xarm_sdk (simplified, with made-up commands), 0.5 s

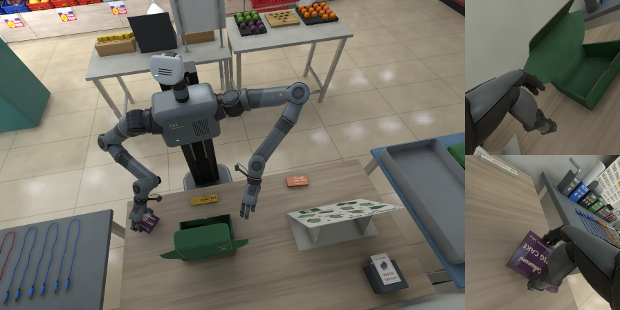R 369 -345 836, -1 0 -100, 72 -69 0, 85, tips 16 -3 123, 28 99 125, 6 99 124, -14 42 57. L 489 163 960, 15 -9 -99, -87 46 -17, 73, tips 17 -2 124, 28 -91 125, 6 -92 124, -13 -40 66. Base. Camera 846 36 1975, -54 12 -83, 26 96 -4
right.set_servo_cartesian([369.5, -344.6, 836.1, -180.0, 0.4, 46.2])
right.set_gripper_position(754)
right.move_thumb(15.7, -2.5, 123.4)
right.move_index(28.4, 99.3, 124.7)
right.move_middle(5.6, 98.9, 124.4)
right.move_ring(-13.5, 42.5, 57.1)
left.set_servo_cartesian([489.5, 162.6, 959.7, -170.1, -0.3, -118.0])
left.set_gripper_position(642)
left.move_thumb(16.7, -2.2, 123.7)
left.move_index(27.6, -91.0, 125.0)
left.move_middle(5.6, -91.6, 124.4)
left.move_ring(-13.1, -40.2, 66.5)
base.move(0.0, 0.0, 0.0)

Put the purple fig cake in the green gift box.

right.set_servo_cartesian([389.4, -322.3, 911.9, -180.0, 0.2, 52.8])
right.set_gripper_position(620)
right.move_thumb(16.5, 17.4, 124.5)
right.move_index(27.5, 90.8, 126.7)
right.move_middle(5.6, 88.0, 124.6)
right.move_ring(-13.3, 41.7, 57.5)
left.set_servo_cartesian([489.4, 162.7, 959.7, -170.1, -0.3, -118.0])
left.set_gripper_position(643)
left.move_thumb(16.8, -1.6, 123.6)
left.move_index(27.5, -91.1, 125.0)
left.move_middle(5.6, -92.3, 124.4)
left.move_ring(-13.3, -39.9, 66.2)
base.move(0.1, 0.0, 0.0)
